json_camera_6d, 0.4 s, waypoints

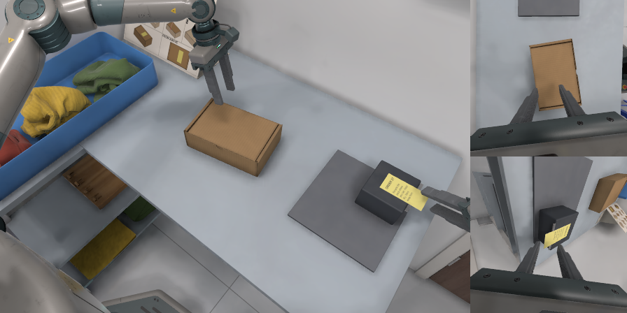R 475 106 800, -20 -21 96, -56 -78 -29, 45. L -30 -180 946, 20 66 73, -49 71 -50, 54. Base. Camera 828, -3 -59 -81
{"right": {"position": [0.475, 0.106, 0.800], "rotation": [-0.807, 0.589, -0.034, -0.557, -0.779, -0.288], "gripper": 0.045}, "left": {"position": [-0.030, -0.180, 0.946], "rotation": [0.845, 0.255, -0.469, -0.493, 0.709, -0.504], "gripper": 0.054}, "base": [0.000, 0.000, 0.000]}

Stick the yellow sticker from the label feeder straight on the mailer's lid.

{"right": {"position": [0.461, 0.100, 0.810], "rotation": [-0.807, 0.590, -0.033, -0.557, -0.779, -0.288], "gripper": 0.045}, "left": {"position": [-0.031, -0.180, 0.946], "rotation": [0.845, 0.254, -0.470, -0.493, 0.709, -0.503], "gripper": 0.054}, "base": [0.000, 0.000, 0.000]}
